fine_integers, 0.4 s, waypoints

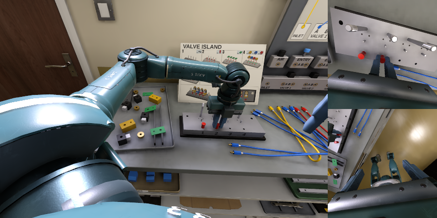R 347 -51 1206, 0 0 -100, 0 -100 0, 110. L 501 183 963, 1 0 -100, 68 -74 0, 14. Base. Head 46 40. Camera 87 61 1355, 54 55 -64, 72 -70 0
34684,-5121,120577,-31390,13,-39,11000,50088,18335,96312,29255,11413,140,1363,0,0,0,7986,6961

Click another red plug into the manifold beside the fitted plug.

34867,-5099,120578,-31391,14,-11,11000,50154,18284,96713,29275,11412,37,19,6,-1,-1,7965,6962
